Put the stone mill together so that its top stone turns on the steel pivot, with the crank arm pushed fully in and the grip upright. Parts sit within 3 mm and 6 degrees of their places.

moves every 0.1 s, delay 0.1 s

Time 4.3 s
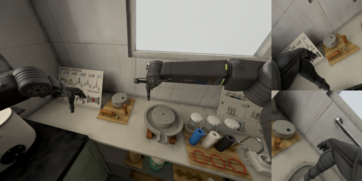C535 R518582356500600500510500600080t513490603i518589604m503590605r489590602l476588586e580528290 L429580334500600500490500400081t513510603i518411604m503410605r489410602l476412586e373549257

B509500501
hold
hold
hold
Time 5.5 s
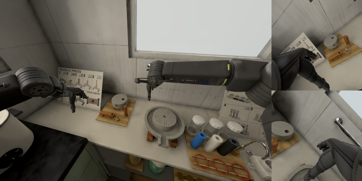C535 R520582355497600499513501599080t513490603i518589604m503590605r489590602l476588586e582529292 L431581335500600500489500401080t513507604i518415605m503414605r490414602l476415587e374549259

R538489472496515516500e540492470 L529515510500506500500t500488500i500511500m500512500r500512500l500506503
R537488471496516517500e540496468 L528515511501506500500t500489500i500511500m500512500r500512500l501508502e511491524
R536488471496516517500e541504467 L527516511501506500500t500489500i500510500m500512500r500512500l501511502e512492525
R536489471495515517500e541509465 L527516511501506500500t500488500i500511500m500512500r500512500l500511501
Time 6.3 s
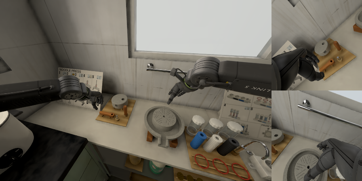C535 R543574336458591500544521588080t513490603i518589604m503590605r489590602l476588586e609530269 L449593343499600499476499403031t513483605i518440606m503439605r490439602l477436592e382540275

R536489471496515517500 L527517511501506499500t500499500i500501500m500501500l500501500
R536490471496516517500 L525519510501506500500t500501500i500499500l500501500
R536490471496515516500 L523520509501506500500
R535489470495515516500 L519519507t500501500
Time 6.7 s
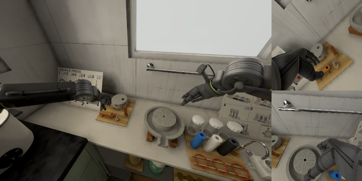C535 R555570326440580506553534577080t513490603i518589604m503590605r489590602l476588586e620538253 L458599347500600500469499405026t513480604i518442605m503441605r490441602l477438592e388539284

R535489470495515516500 L514518505e514501516
R534490470495515516500 L511517504
R534490470496515517500 L509517503
R534490470496515517500 L508518503
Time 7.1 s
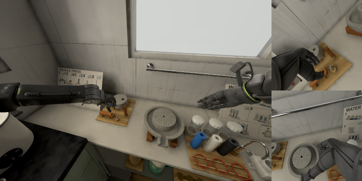C535 R567566316428568514558549565080t513490603i518589604m503590605r489590602l476588586e626548238 L463606350500600500467500406027t513481604i518441605m503441605r490441602l477438592e392540290

R535490471496515516500 L507518503
R534490471495515516500 L506519502
R534490471495515516500e497521460 L505519502e503506506
R533490470496515516500e495514457 L505519502
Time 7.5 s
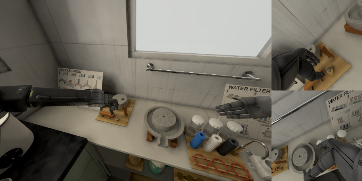C535 R578563307419553526558563552080t513490603i518589604m503590605r489590602l476588586e627559223 L466613351500600500467500406027t513481604i518441605m503441605r490441602l477438592e395543294

R532490471496514515500e493506457 L506518502
R522492479497510511500e494502470 L504512501
hold
hold
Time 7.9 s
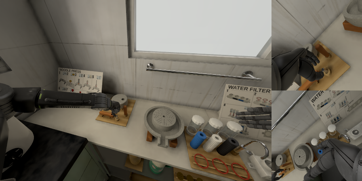C535 R588559299416540537553574540080t513490603i518589604m503590605r489590602l476588586e625563209 L468618352500600500467500406027t513481604i518441605m503441605r490441602l477438592e398545297

R500499499
hold
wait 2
L499499498
R499499498
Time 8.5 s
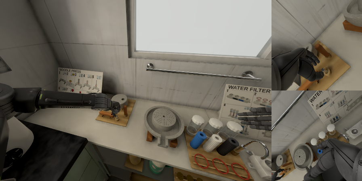C535 R588559298416540537553575540080t513490603i518589604m503590605r489590602l476588586e625563208 L468618352500600500467500406027t513481604i518441605m503441605r490441602l477438592e398545297

hold
L499499499
hold
hold
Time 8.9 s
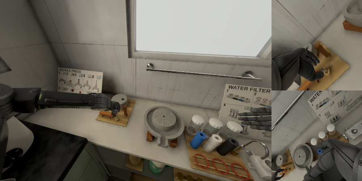C535 R588559298416540537553575540080t513490603i518589604m503590605r489590602l476588586e625563208 L468618352500600500467500406027t513481604i518441605m503441605r490441602l477438592e398545297

L499507500t500496500i500504500m500504500r500504500l500504500
L498515500i500503499m500501499
L498518500t500499500i500502500m500502500r500502500l500501500
L499516499t500499500i500501500r500501500l500501500
L500513499t500495499i500503500m500502500
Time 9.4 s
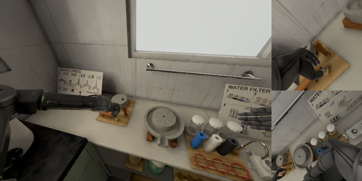C535 R588559298416540537553575540080t513490603i518589604m503590605r489590602l476588586e625563208 L467622352500600500467500406022t513478604i518444605m503443605r490444602l477442592e398547297

L500512499t500499500i500501500m500501500
L499508499t500496499i500503499m500502499
Lt500501500i500499500m500501500
hold
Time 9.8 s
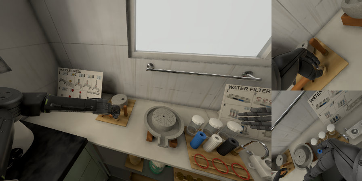C535 R588559298416540537553575540080t513490603i518589604m503590605r489590602l476588586e625563208 L467627352500600500467500406017t513475604i518446605m504445605r490444602l477442592e399550298

Lt500500501i500501501m500502501r500503500l500504500
Lt500497500i500504500m500504500r500505500l500506500
Lt500496500i500505500m500505500r500505500l500506500
Lt500496500i500505500m500505500r500505500l500506500
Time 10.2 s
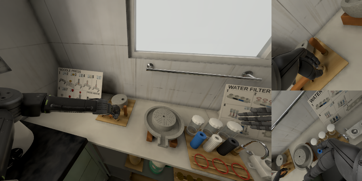C535 R588559298416540537553575540080t513490603i518589604m503590605r489590602l476588586e625563208 L467627352500600500467500406015t513475604i518447605m504447605r490447602l476446592e398550298

Li500505500m500505500r500505500l500506500
Lt500497500i500506500m500505500r500505500l501506500
Lt500501500i500501500r500506500l501505500
Lt500496499i500502499m500501499
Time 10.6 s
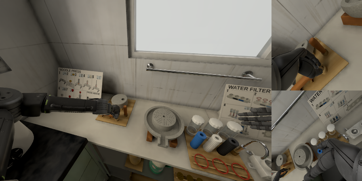C535 R588559298416540537553575540080t513490603i518589604m503590605r489590602l476588586e625563208 L467627352500600500467500406007t513472605i518452606m503453606r490453602l476453592e398550298

Lt501490497i500504498
Lt501488497i500505498m500501499
Lt501492498m500502499
L500493499m500505498r500501500l500501500
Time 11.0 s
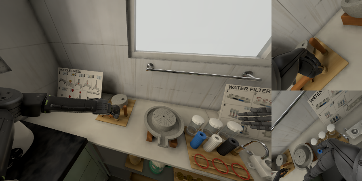C535 R588559298416540537553575540080t513490603i518589604m503590605r489590602l476588586e625563208 L467627352500600500467500406004t513470604i518453605m503452606r490458602l477456592e398550298

L500486499t500494498
L500474499
L502464499e498479494
L509452497500501500500e503471495
